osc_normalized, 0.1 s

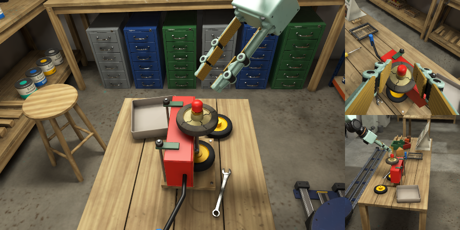R 732 -86 1102, 59 45 -67, 61 -79 0, 54. Base. Camera 764 428 1453, 11 -72 -69, -99 -9 -7

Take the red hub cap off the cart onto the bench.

[0.017, 0.008, -0.050, 0.000, 0.000, 0.000, 0.38, 0.000, 0.000, 0.000]
